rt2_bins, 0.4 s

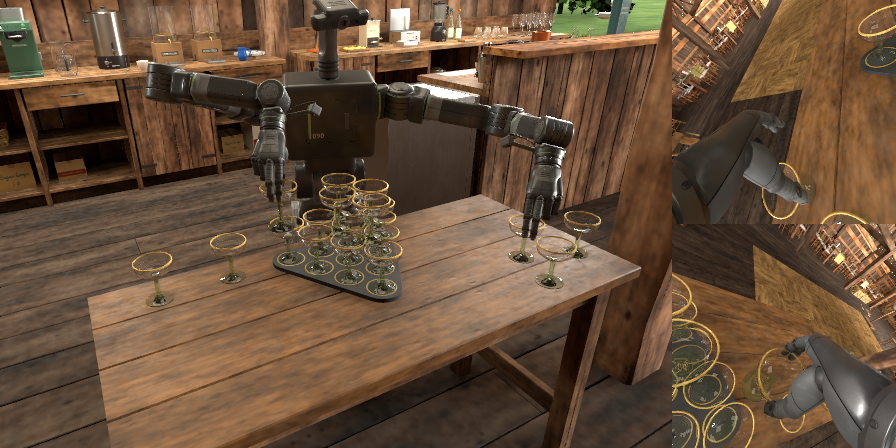R 488 -161 991, 0 -1 -100, 99 -14 0, 78, tips 16 2 124, 24 96 125, 6 95 125, -10 43 56, -22 42 51. L 586 435 905, 0 -1 -100, -88 48 0, 96, tips 15 12 123, 24 -106 124, 6 -106 125, -10 -40 66, -22 -39 59. Base. Camera 1598 -119 1423, -90 8 -43, 9 100 -2

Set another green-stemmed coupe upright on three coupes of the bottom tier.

0 87 169 136 128 128 135 88 127 128 129 128 129 128 128 129 129 128 128 128 128 128 128 133 172 109 129 128 146 0 128 128 128 128 128 128 128 128 128 128 128 128 128 128 128 128 128 128
